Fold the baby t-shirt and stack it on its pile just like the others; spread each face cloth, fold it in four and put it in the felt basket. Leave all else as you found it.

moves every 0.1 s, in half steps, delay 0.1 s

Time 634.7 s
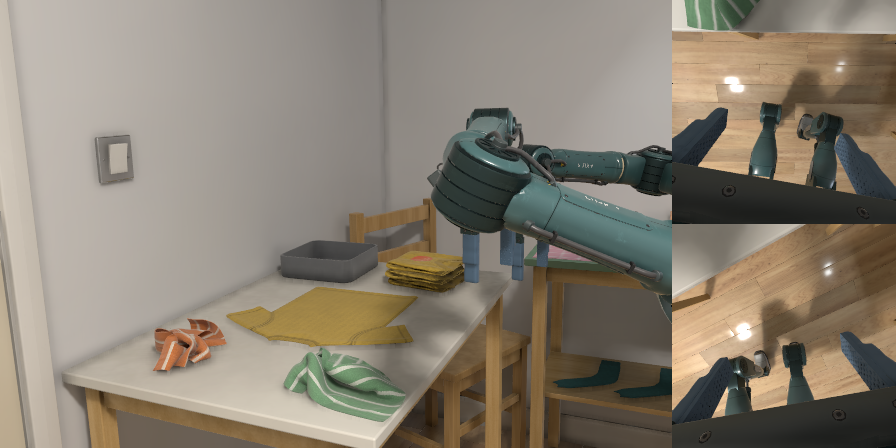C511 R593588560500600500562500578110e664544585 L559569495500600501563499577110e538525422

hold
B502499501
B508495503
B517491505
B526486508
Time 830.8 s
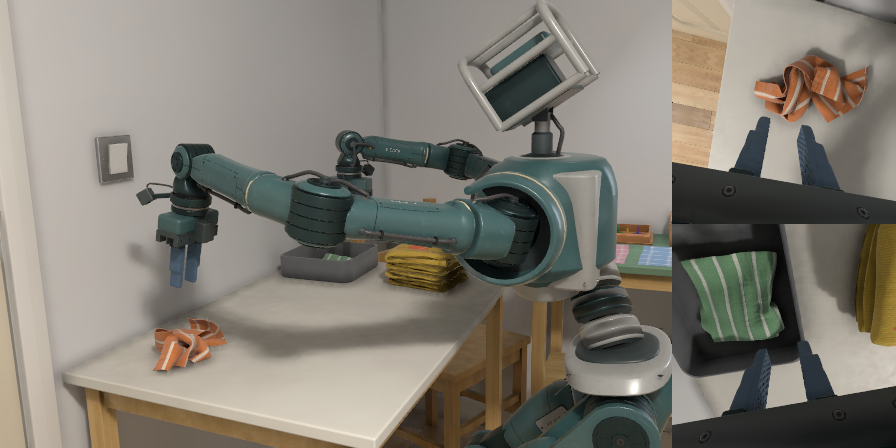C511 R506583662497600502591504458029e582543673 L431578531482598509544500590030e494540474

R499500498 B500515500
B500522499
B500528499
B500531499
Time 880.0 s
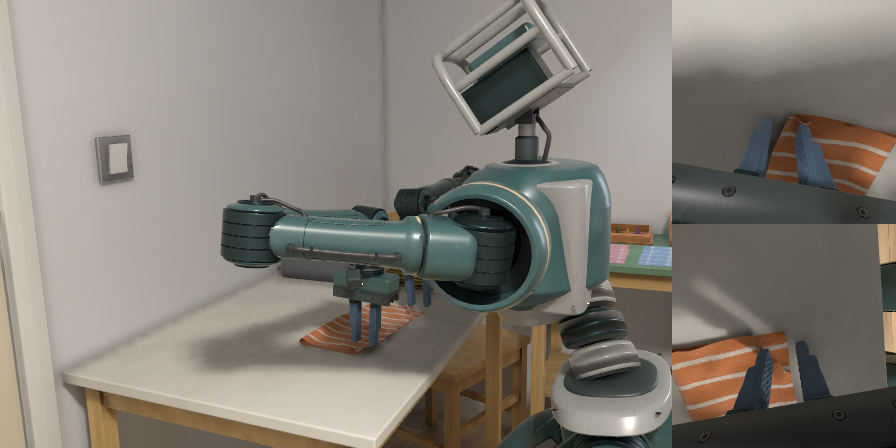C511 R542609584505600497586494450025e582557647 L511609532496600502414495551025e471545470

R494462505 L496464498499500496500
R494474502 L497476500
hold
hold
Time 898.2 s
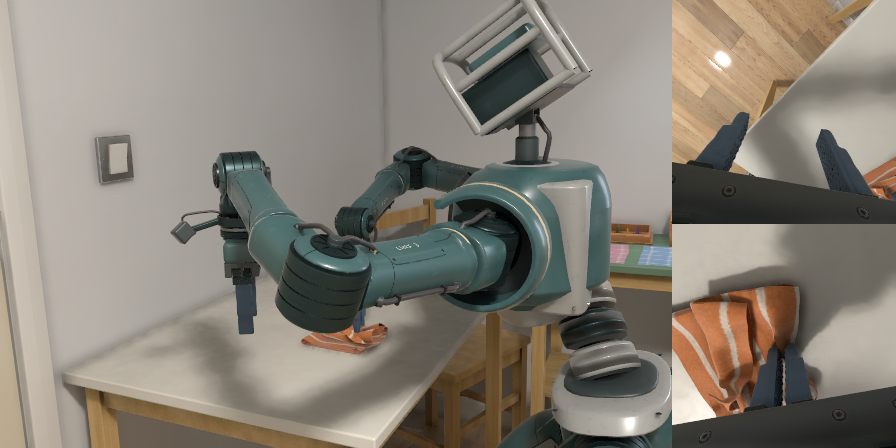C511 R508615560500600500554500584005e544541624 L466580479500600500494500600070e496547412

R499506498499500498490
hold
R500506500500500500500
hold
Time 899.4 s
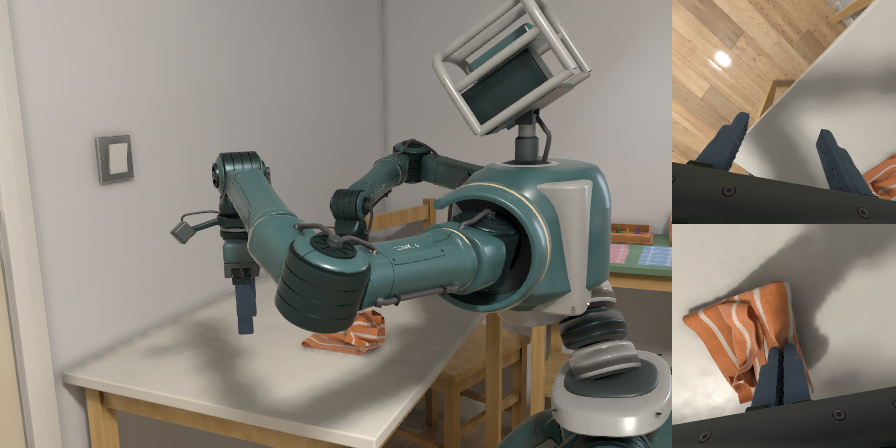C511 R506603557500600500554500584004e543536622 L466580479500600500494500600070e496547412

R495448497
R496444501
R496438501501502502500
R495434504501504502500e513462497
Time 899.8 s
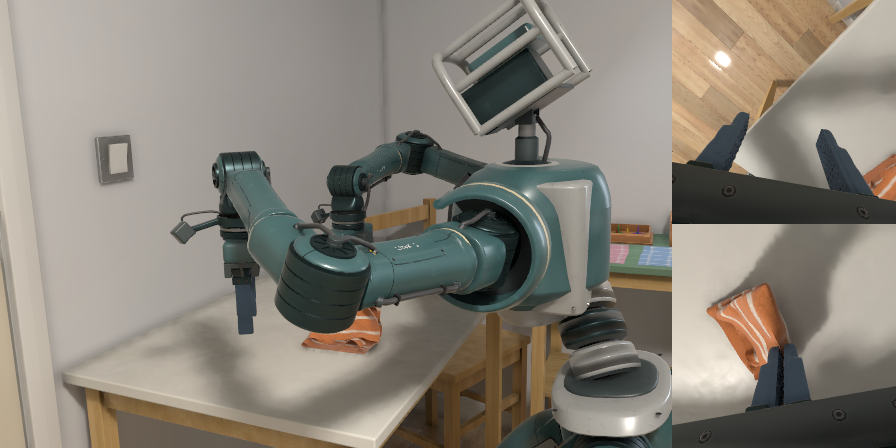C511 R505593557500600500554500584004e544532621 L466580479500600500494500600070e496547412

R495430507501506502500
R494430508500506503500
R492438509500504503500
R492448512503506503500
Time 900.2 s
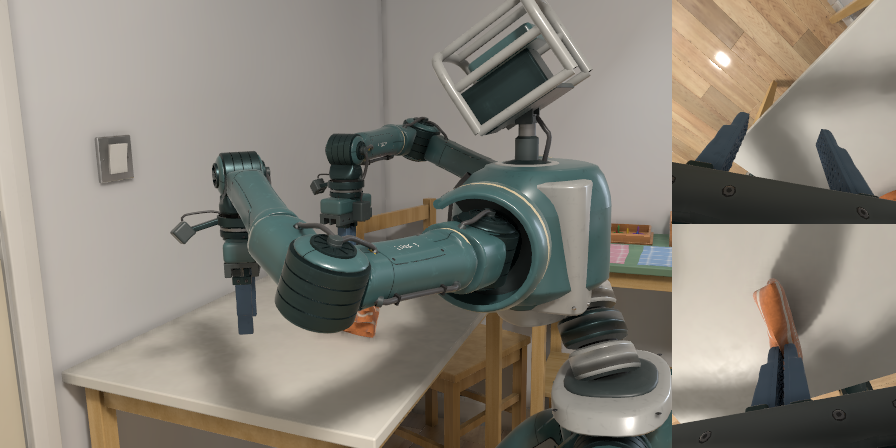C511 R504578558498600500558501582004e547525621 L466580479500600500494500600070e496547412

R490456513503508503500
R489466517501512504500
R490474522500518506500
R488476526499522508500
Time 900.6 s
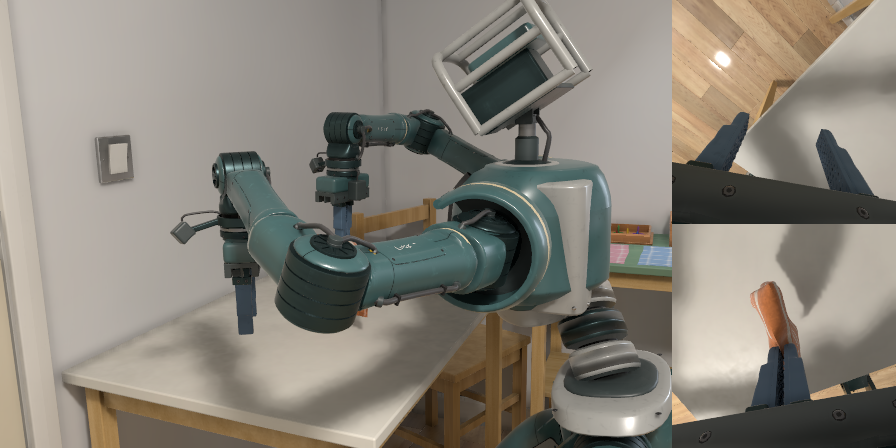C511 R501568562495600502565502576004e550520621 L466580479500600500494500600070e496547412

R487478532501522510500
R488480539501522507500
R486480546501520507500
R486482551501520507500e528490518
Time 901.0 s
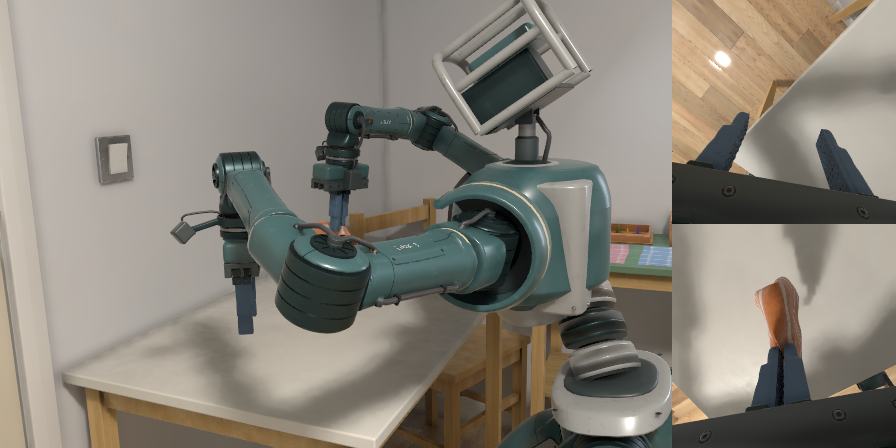C511 R499564569490599503575506566003e553519624 L466580479500600500494500600070e496547412

R488484554501520507500
R487484558501522507500
R485486563501520507500
R485488565501520507500
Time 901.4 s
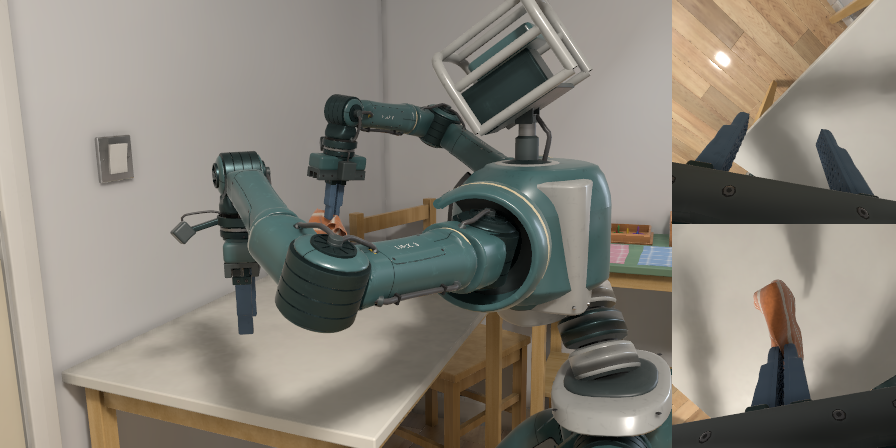C511 R496561581485599505584510554003e559518628 L466580479500600500494500600070e496547412

R486490564501520507500
R486490567501518507500
R486492567501516507500
R486496567501516507500
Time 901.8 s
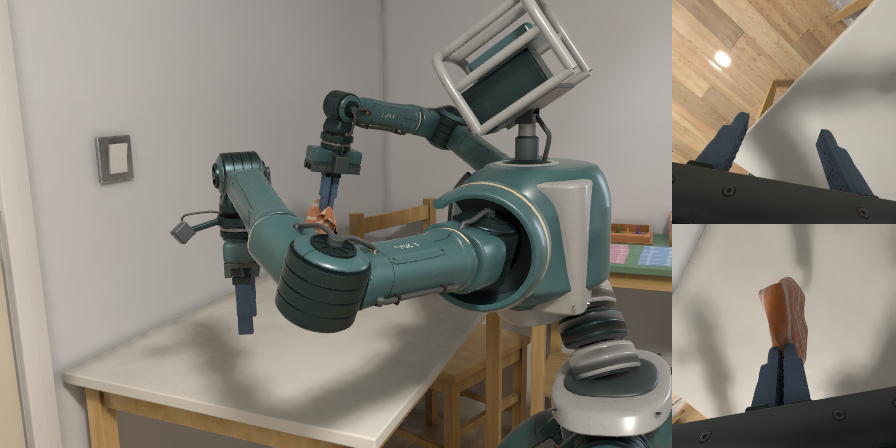C511 R493558595480598508590515542003e565520632 L466580479500600500494500600070e496547412

R486496567500516506500
R486496564500516506500
R488498560501516504500
R487498558502514506500e514502507
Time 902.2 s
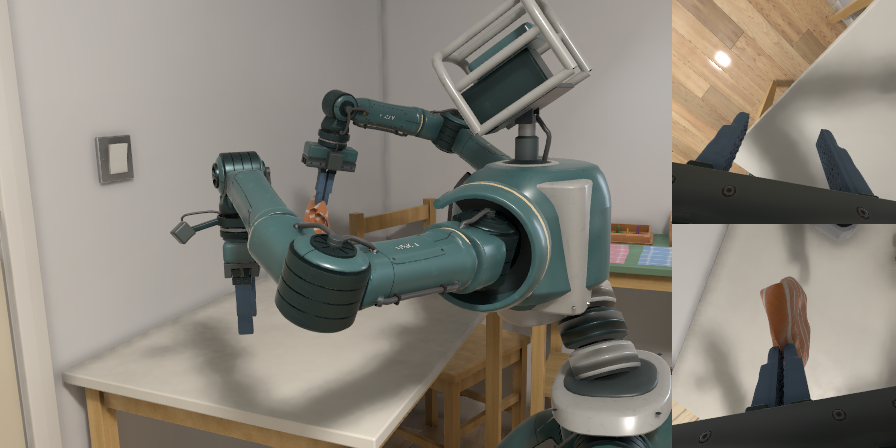C511 R490558609477597510593519531003e569522636 L466580479500600500494500600070e496547412

R490500553501512504500e512500505
R494498534
hold
hold
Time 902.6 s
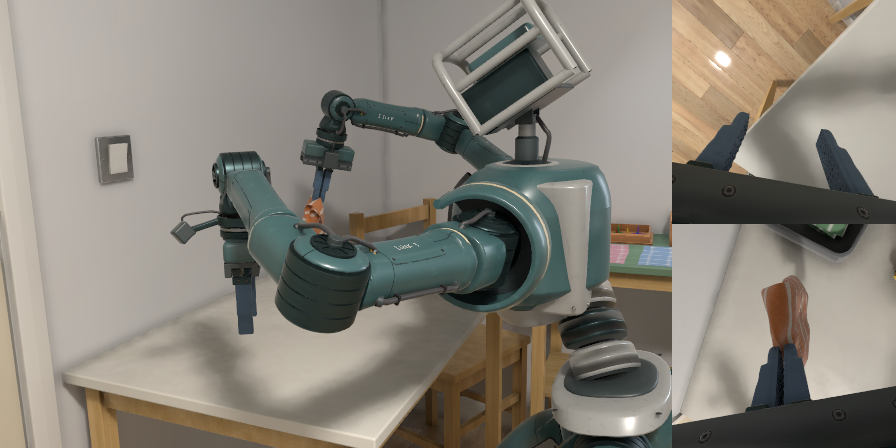C511 R488557619476596512595521525003e571522637 L466580479500600500494500600070e496547412

hold
hold
hold
hold
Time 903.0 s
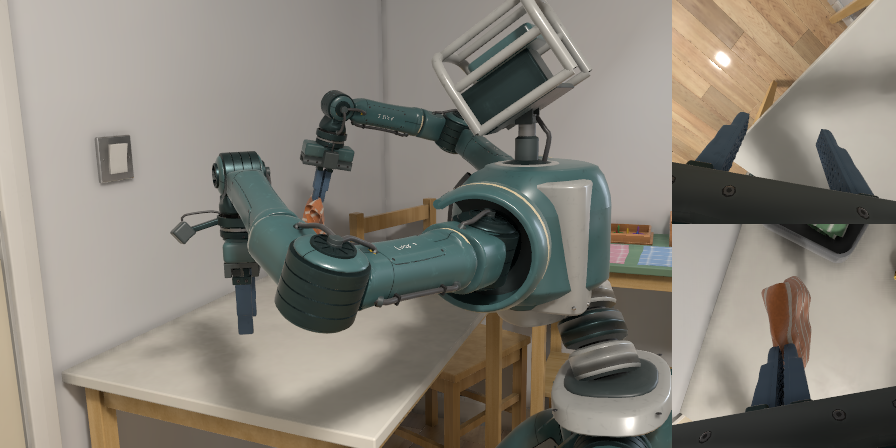C511 R488557619476596512595521525003e571522637 L466580479500600500494500600070e496547412

hold
hold
hold
R498500513500504503500
R498500525498508504500
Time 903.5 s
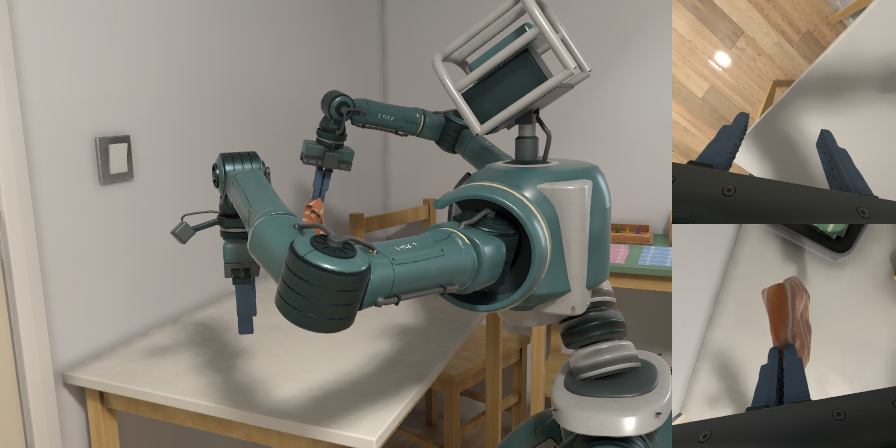C511 R488557618476596512595521525003e571522637 L466580479500600500494500600070e496547412

R497500534497512505500
R497498537497512505500
R497498539498512504500
R495498541498514504500
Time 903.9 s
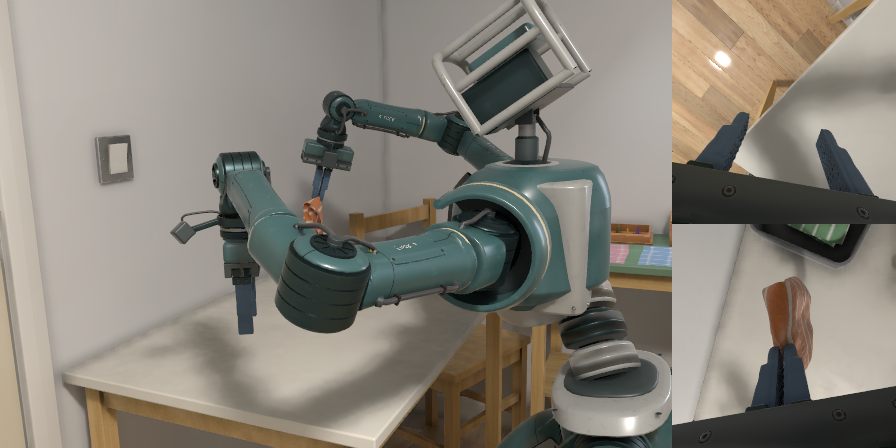C511 R488557625473596512595524518003e573524638 L466580479500600500494500600070e496547412

R495498544498514507500
R496498545498514507500
R496500548497516505500
R493500548497516505500
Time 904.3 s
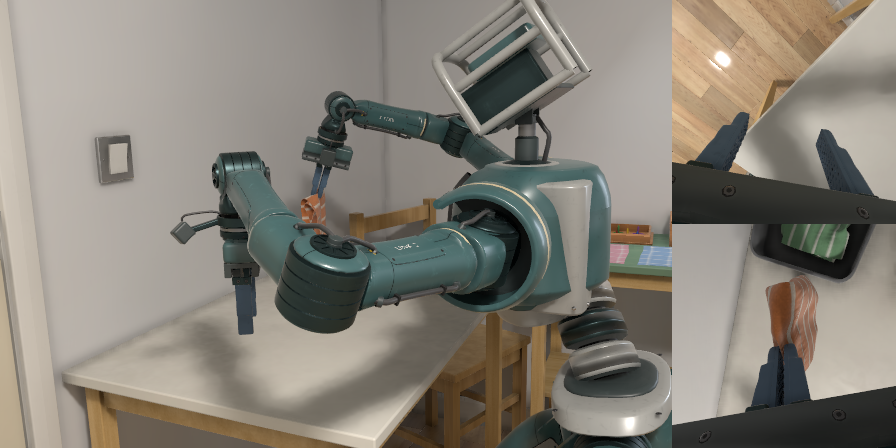C511 R487557635470595514596529506003e575526640 L466580479500600500494500600070e496547412

R493500550498516507500
R494498552496516508500
R494498552496516508500
R494500552498516507500
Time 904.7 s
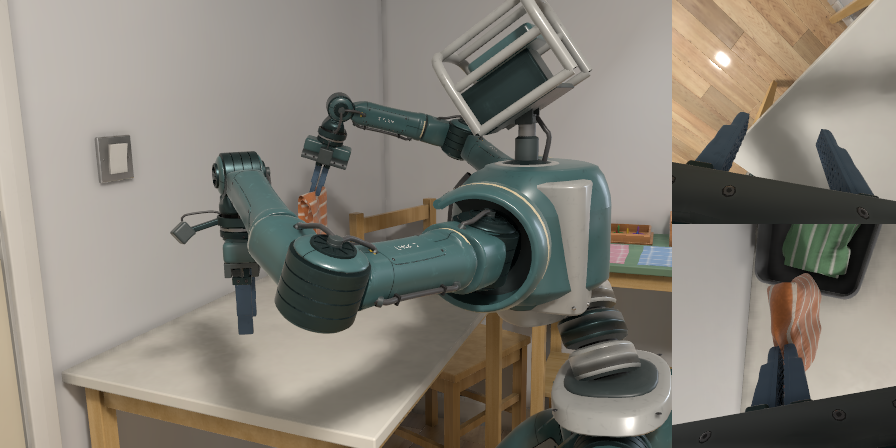C511 R485557646467593515594534494003e576527641 L466580479500600500494500600070e496547412

R494500552498516507500
R494500552496518508500
R494500552496518508500
R493500553498516507500
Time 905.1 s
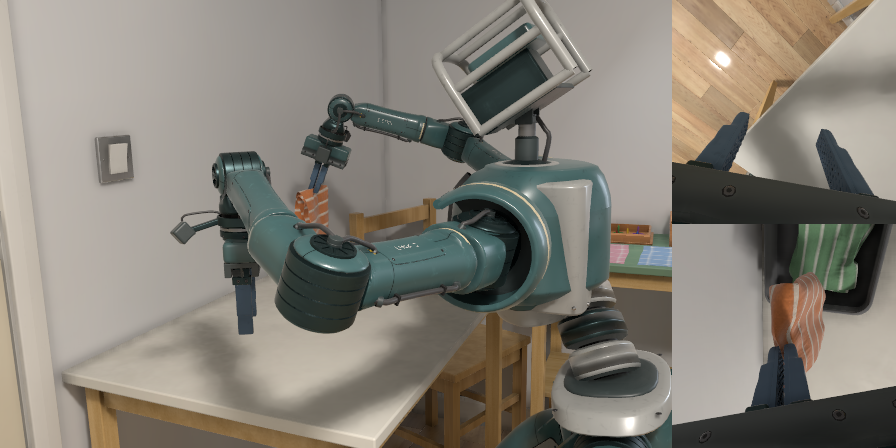C511 R484557656465592517591538483003e576529641 L466580479500600500494500600070e496547412

R492500556498514507500
R492502556498514507500
R492504559498512507500
R492504559498510507500
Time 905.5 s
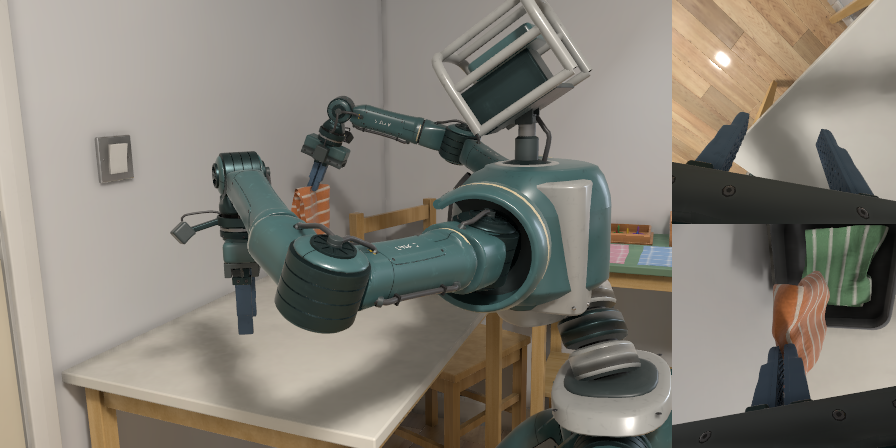C511 R483557668462591519586542472003e574530641 L466580479500600500494500600070e496547412

R494506555498512507500
R493510550498512507500
R494510542498510507500
R496512532497510505500
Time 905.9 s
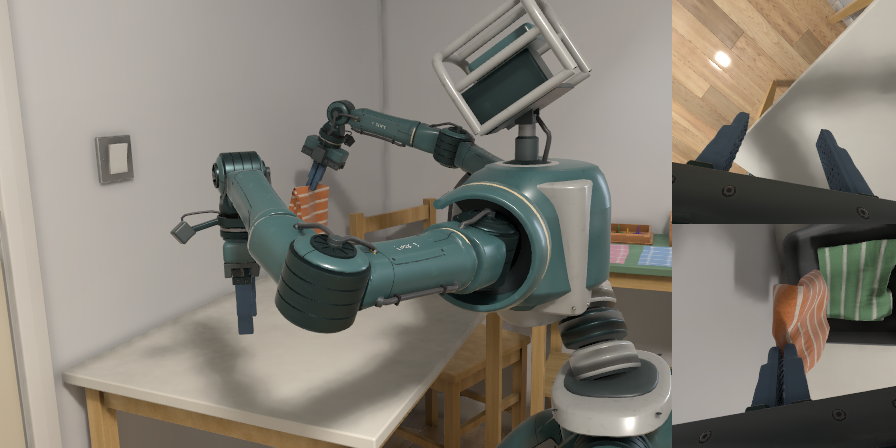C511 R482558680459589520582545465003e570532640 L466580479500600500494500600070e496547412

R495516522498506504500
R494522515
R496530511
R496536508
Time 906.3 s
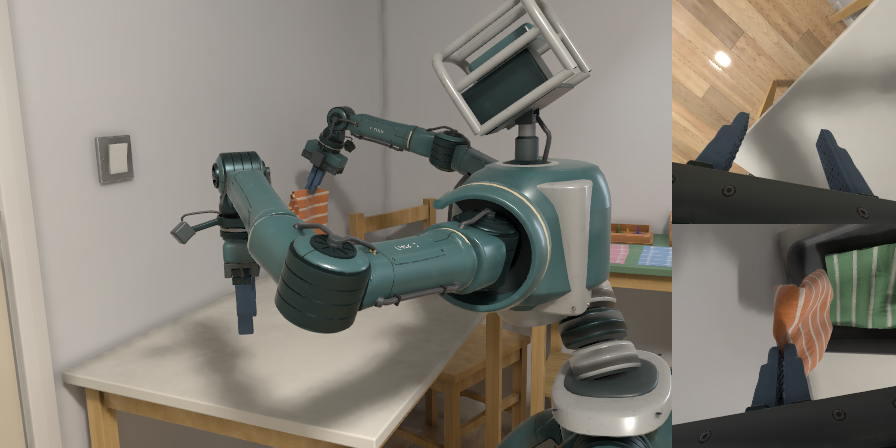C511 R480562686457588521579547461003e568534640 L466580479500600500494500600070e496547412

R497538505
R500536503
R501522502
hold
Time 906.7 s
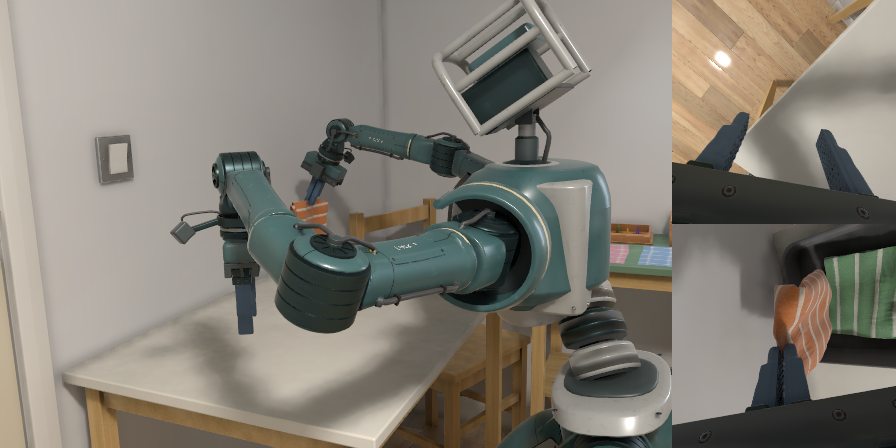C511 R480570687457588521579547461003e568537641 L466580479500600500494500600070e496547412

hold
hold
hold
hold
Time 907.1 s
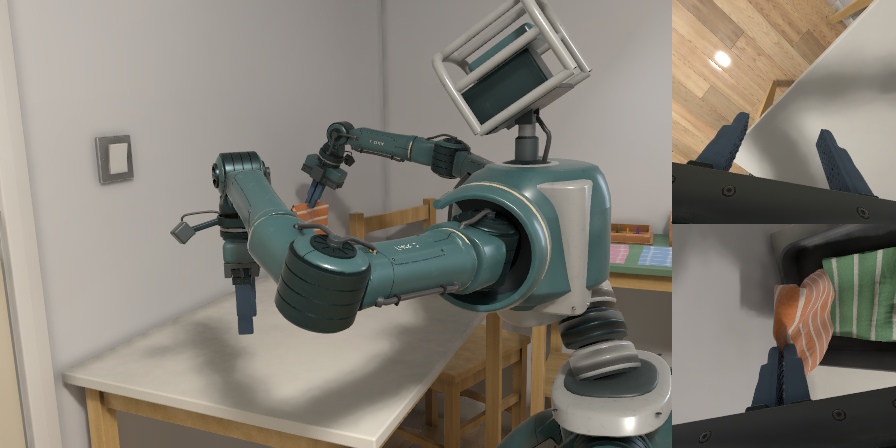C511 R480571687458588521579547461003e569538641 L466580479500600500494500600070e496547412

hold
hold
hold
hold
R498510501
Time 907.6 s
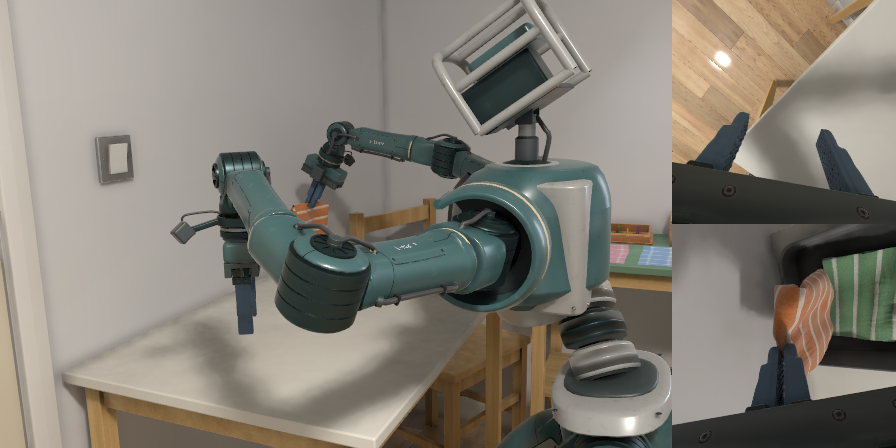C511 R480571687457588521579547461003e569538641 L466580479500600500494500600070e496547412

R494520502
R495526504
R498528501499502498500e500504500
R506530498
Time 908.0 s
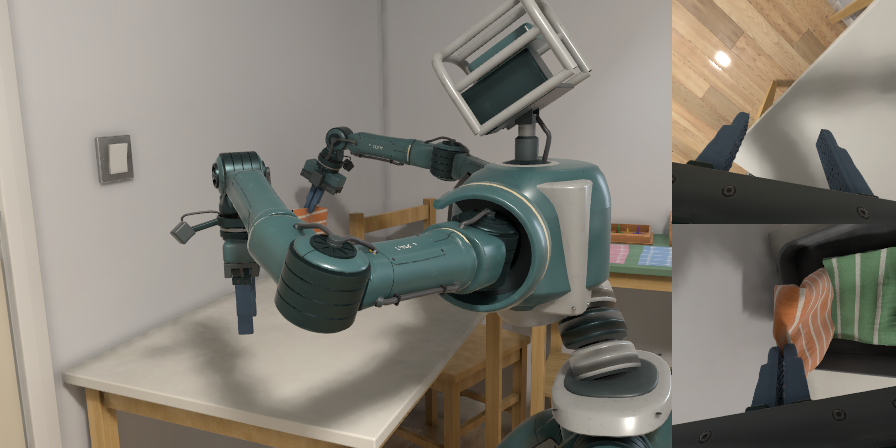C511 R479576688458588521579547460003e568539641 L466580479500600500494500600070e496547412

R509530495500500500500
R513534494
R515532493499500498500
R519528489496500495500
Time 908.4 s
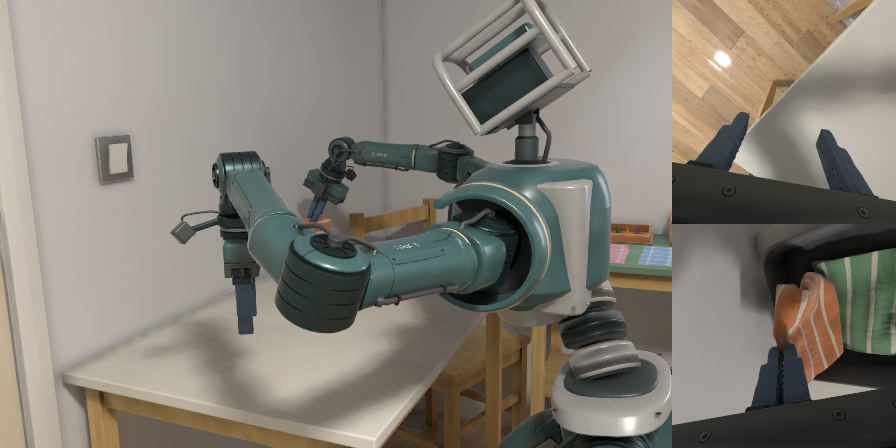C511 R481582687458588521579547460003e572541643 L466580479500600500494500600070e496547412

R524526488496500493500
R525526487495500491500
R530526485494500490500
R531526484494500490500
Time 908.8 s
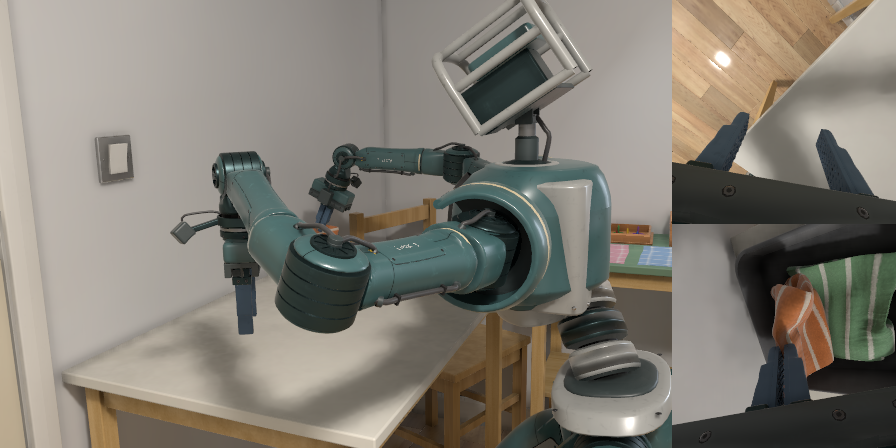C511 R486588684463591518581541459003e576543645 L466580479500600500494500600070e496547412

R532524486495500488500
R530524485495500488500
R527524485494500490500
R528524487494500490500
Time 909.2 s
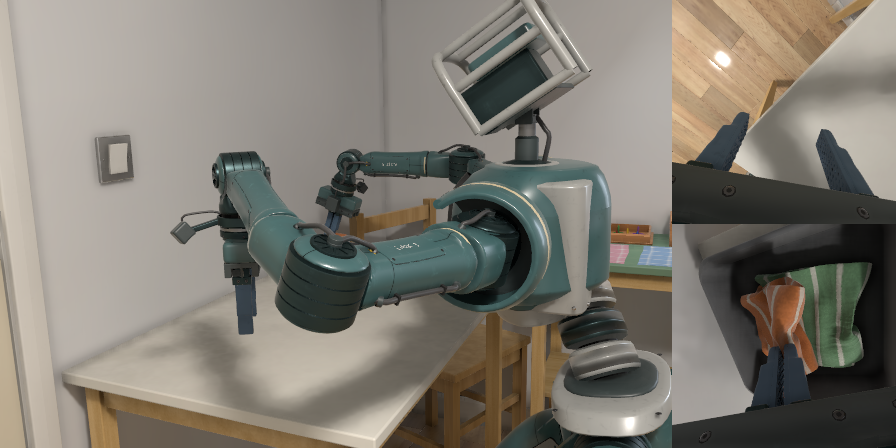C511 R493593681471595515585533458003e580544646 L466580479500600500494500600070e496547412

R527524488494500487500
R525524487494502487500
R522522486494502490500
R522522489494500490500
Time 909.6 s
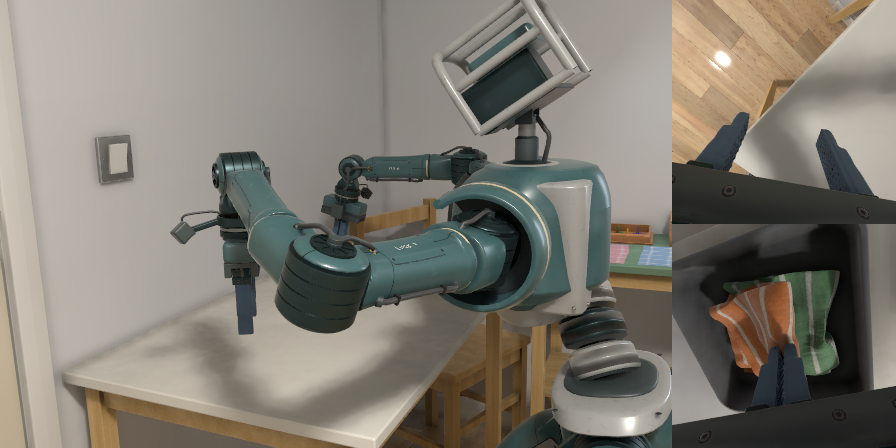C511 R499599677480597510587522456003e582545647 L466580479500600500494500600070e496547412

R521522490495500488500
R518520490495500488500
R516518491495500491500
R515516493496500493500
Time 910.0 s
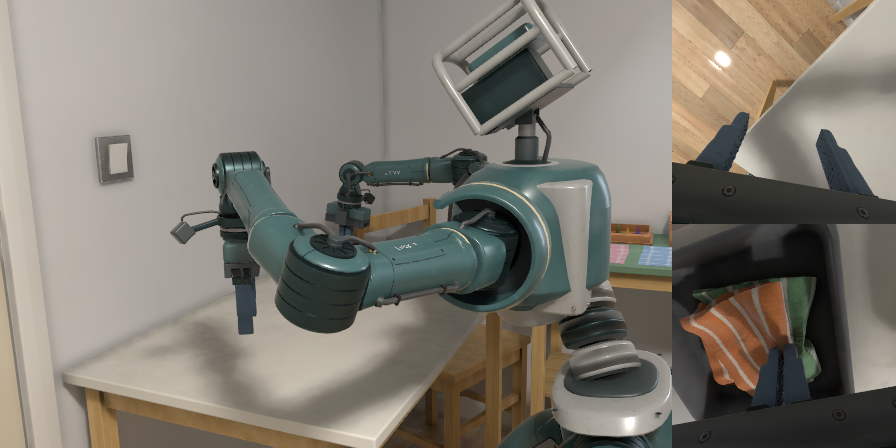C511 R503603676487599507588515455003e581546647 L466580479500600500494500600070e496547412

R513514494496500493500
R507508496
hold
hold
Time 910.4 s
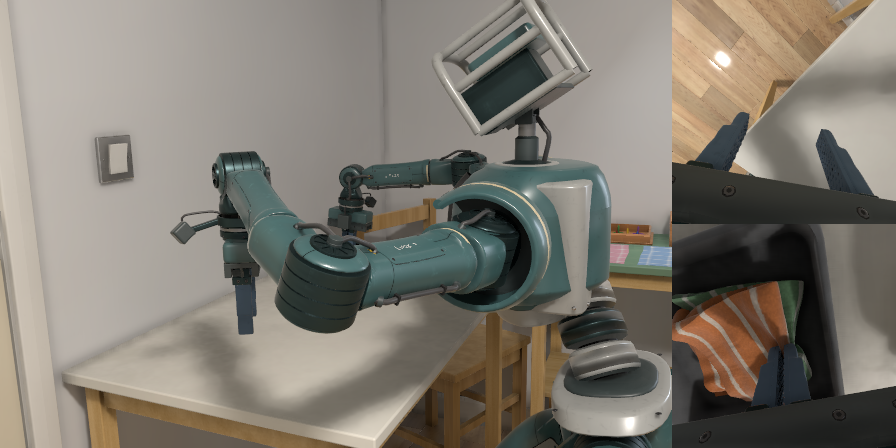C511 R505605675491599505589510455003e581547647 L466580479500600500494500600070e496547412

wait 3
R500506500499500498500
R501512502
R501516502499500496500
R501516502
R500516500499500496500
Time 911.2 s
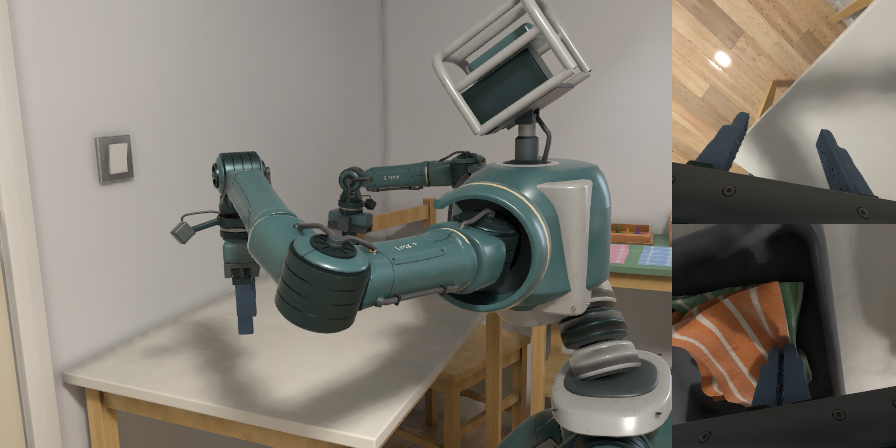C511 R505607675492600504589509455003e580548647 L466580479500600500494500600070e496547412

R500514500
R500510500
R500504500
hold
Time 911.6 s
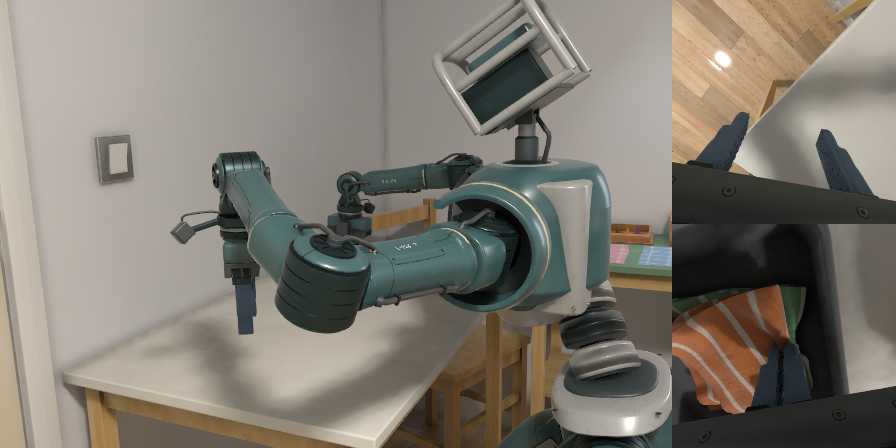C511 R505610675494600503589507455003e579549646 L466580479500600500494500600070e496547412

hold
R500500500500498500510
R498502501498498501512
hold
R499500498
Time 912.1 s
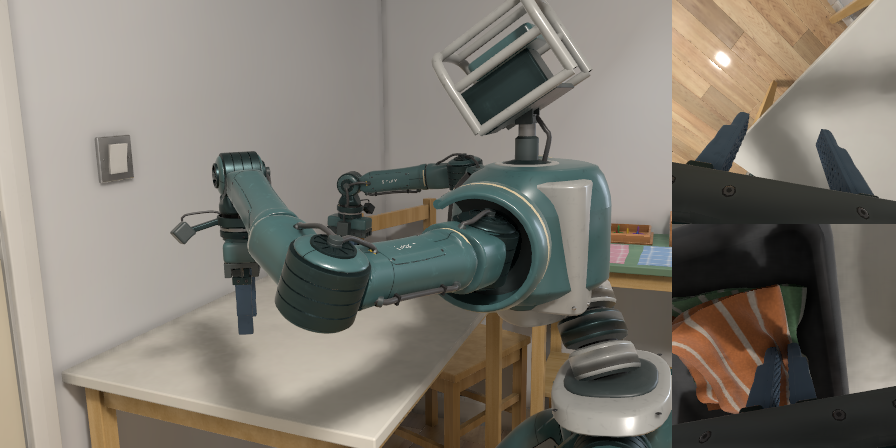C511 R505610675494600503589507456014e579549646 L466580479500600500494500600070e496547412

hold
R500500500500500500509
hold
R498500501
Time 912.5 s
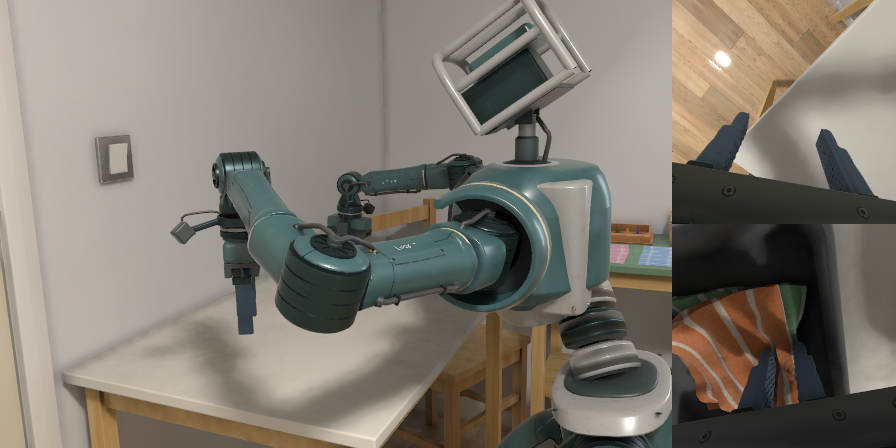C511 R505610675493600503589507456024e579549646 L466580479500600500494500600070e496547412

hold
R500500500500500500507
hold
hold
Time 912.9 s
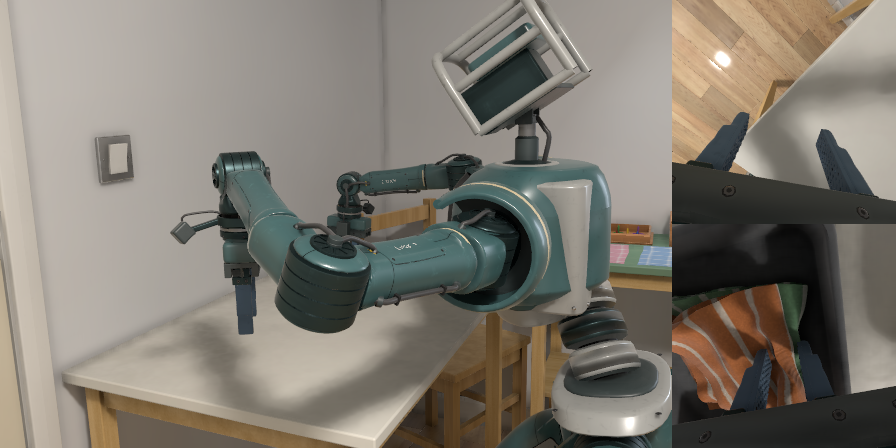C511 R505610675493600503589507456031e579549646 L466580479500600500494500600070e496547412

hold
R500498500
R500484500
R500470500
R500460500
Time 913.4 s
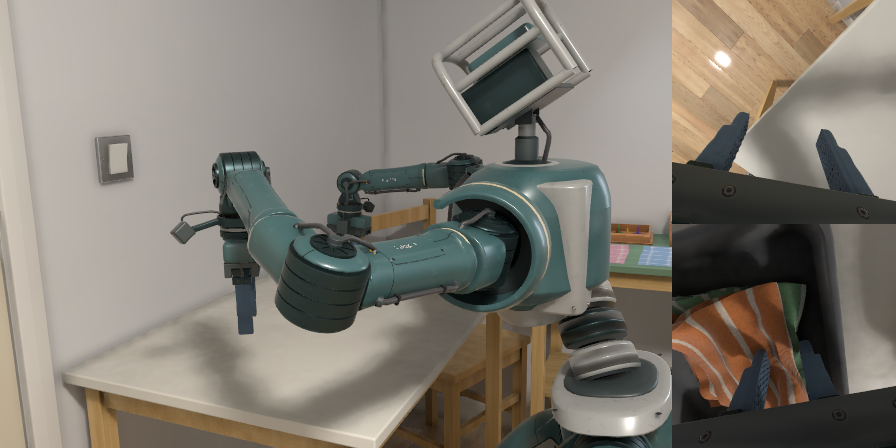C511 R505608675493600503589507456031e579548646 L466580479500600500494500600070e496547412

R502454499e499474498
R500450497500498500500
R500448494
R501452492500496500500
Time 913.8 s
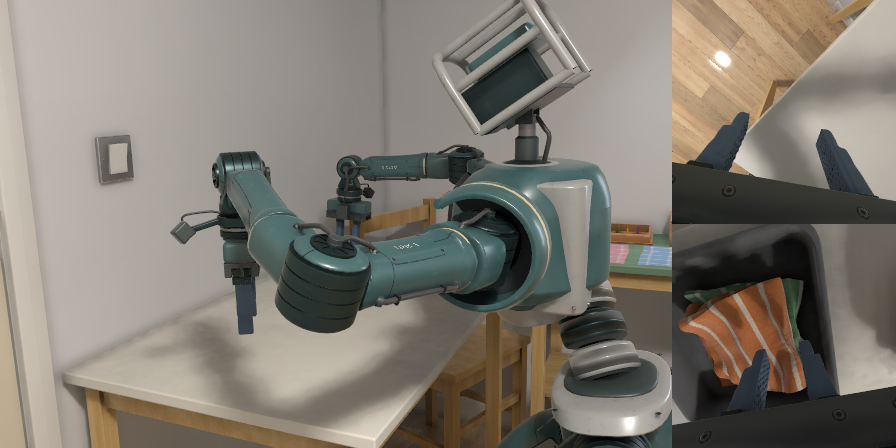C511 R505598675493600503590507457031e579544646 L466580479500600500494500600070e496547412

R501454489
R501460486502498499500
R500466487500498497500
R499480493499498498500
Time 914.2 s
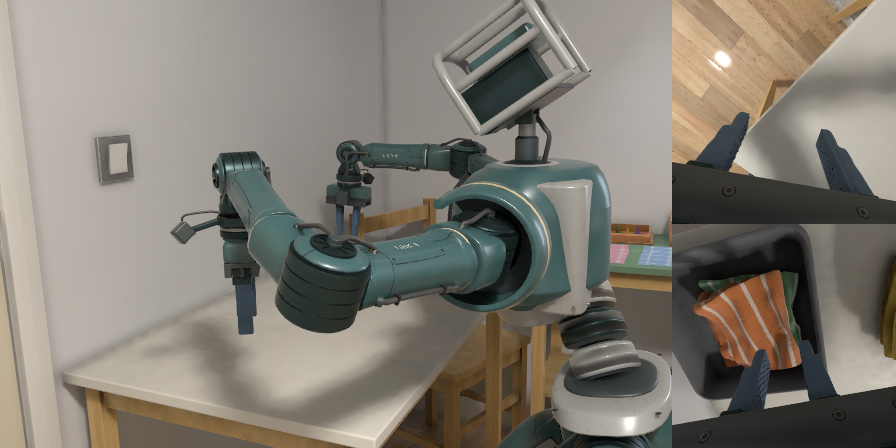C511 R505588672494600503591507458031e580540646 L466580479500600500494500600070e496547412

hold
hold
R483502499501502504496
R465504496504502507490
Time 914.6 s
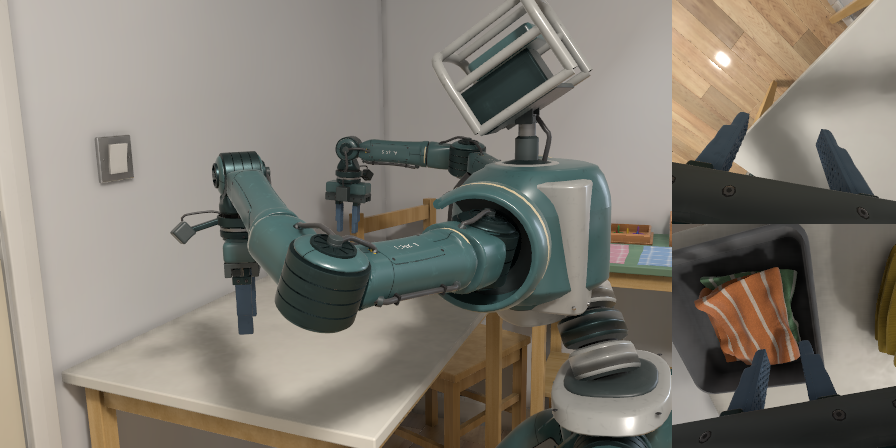C511 R505587672494600503591507459031e579539645 L466580479500600500494500600070e496547412

R452510493505502509500
R451514494506504510495
R454520495505504512500
R458524496505504512494
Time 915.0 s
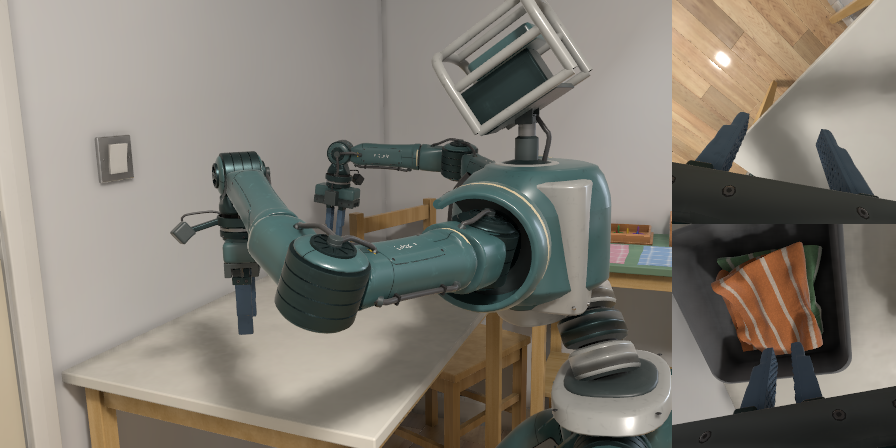C511 R494590670486599507589516457016e574541644 L466580479500600500494500600070e496547412

R463530497505502512500
R469534497505500509500
R477538498504500507500
R483536499
